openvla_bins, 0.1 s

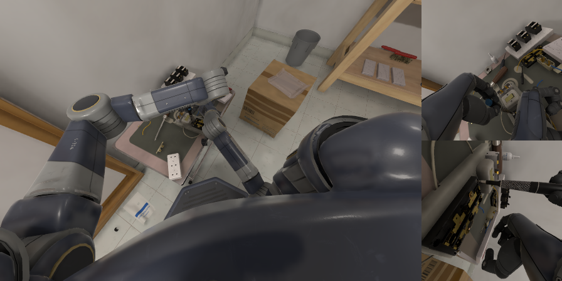R 17 -160 699, 48 -33 81, -80 -54 26, 13, tips 18 27 106, 18 67 108, 7 44 74, -10 40 66, -21 39 59. L -85 -128 591, -4 42 91, 85 50 -19, 5, tips 16 -36 124, 24 -55 125, 6 -59 125, -10 -43 56, -22 -42 51. Camera 1082, 0 -44 -90

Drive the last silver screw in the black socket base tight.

128 128 128 128 128 128 35 128 128 128 128 128 128 128 128 128 128 128 128 128 128 128 129 128 129 128 130 131 0 128 128 128 128 128 128 128 128 128 128 128 128 128 128 128
